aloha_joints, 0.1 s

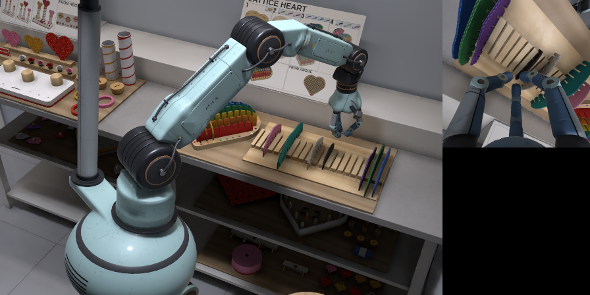R joints 6 39 70 -2 60 -129, 595 -72 907, 2 -5 -100, -56 83 -5, 15, tips 0 -16 147, 13 8 146, -14 8 146. Torso joints 231. Base. Camera -546 -913 1906, 49 62 -61, 78 -62 0
[0.100, 0.686, 1.219, -0.031, 1.047, -2.248, 0.11, 0.000, -0.016, 0.147, 0.013, 0.008, 0.146, -0.014, 0.008, 0.146, 0.231, 0.000, 0.000, 0.000]

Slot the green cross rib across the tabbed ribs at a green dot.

[0.171, 0.781, 1.039, -0.019, 1.125, -2.254, 0.11, 0.000, -0.016, 0.147, 0.014, 0.008, 0.147, -0.014, 0.008, 0.146, 0.231, 0.000, 0.000, 0.000]
